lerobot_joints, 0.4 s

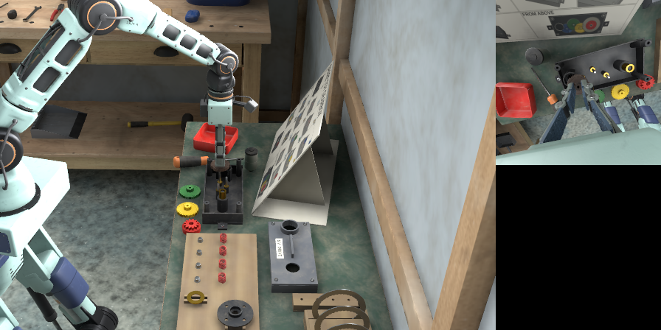R joints -38 38 6 90 -4 53 32, 436 362 92, 0 0 -100, 23 -97 0, 16. Torso joints 367. Base. Camera 798 -1054 1051, -16 81 -56, 98 22 3
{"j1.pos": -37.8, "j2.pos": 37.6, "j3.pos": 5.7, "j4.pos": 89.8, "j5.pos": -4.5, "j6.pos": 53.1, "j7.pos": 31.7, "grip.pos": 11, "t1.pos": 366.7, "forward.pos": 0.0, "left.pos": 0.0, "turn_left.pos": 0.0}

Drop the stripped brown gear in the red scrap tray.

{"j1.pos": -38.5, "j2.pos": 36.8, "j3.pos": 5.9, "j4.pos": 88.2, "j5.pos": -4.4, "j6.pos": 55.4, "j7.pos": 32.4, "grip.pos": 0, "t1.pos": 366.7, "forward.pos": -0.1, "left.pos": 0.1, "turn_left.pos": 0.0}
